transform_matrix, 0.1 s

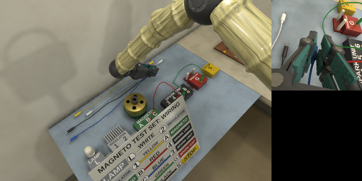R 804 -405 890, -22 -79 -57, -97 23 5, 11. Camera 371 102 1626, 45 -38 -81, -71 -70 -7
matrix: -0.087 -0.973 -0.216 0.804 -0.564 0.226 -0.794 -0.405 0.821 0.053 -0.568 0.890; gripper: 0.011

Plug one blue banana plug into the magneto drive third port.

matrix: -0.033 -0.985 -0.169 0.790 -0.754 0.136 -0.642 -0.397 0.656 0.107 -0.747 0.922; gripper: 0.000
